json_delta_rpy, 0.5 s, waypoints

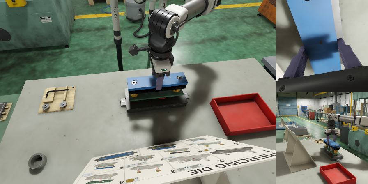R 768 -33 125, 0 1 -100, -100 1 0, 56. Base. Camera 1161 -161 568, -61 9 -78, 15 99 -1

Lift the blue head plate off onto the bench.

{"arm": {"position": {"x": 44.6, "y": 4.1, "z": 37.3}, "rotation": {"roll": -0.3, "pitch": -0.2, "yaw": 0.0}, "grip": 0.42}, "base": {"forward": -0.1, "left": 0.0, "turn_left": 0.0}}
